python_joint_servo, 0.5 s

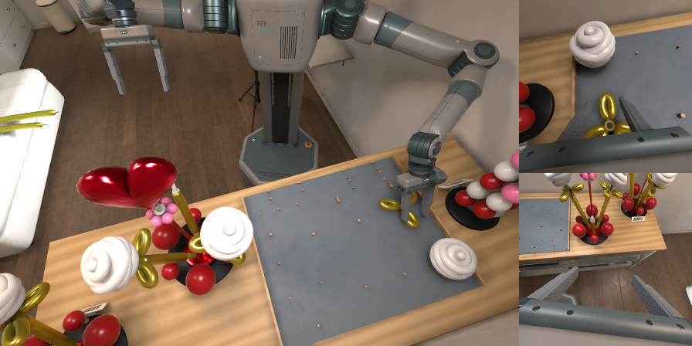R joints 124 78 -87 132 -81 91 -135, 474 -377 397, 49 9 -87, 18 -98 0, 128. L joints 72 72 -89 105 49 -61 69, 639 539 57, 48 22 -85, 41 -91 0, 66. Torso joints 680. Base. Camera 1026 101 882, -51 -13 -85, -15 99 -6
right.servo_j([2.168, 1.367, -1.516, 2.305, -1.413, 1.587, -2.350])
right.gripper.move(0.128)
left.servo_j([1.253, 1.259, -1.550, 1.830, 0.864, -1.073, 1.212])
left.gripper.move(0.066)
torso.move(0.680)
base.move(0.000, 0.000, 0.000)

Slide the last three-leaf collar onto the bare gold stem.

left.servo_j([1.247, 1.254, -1.552, 1.829, 0.856, -1.071, 1.221])
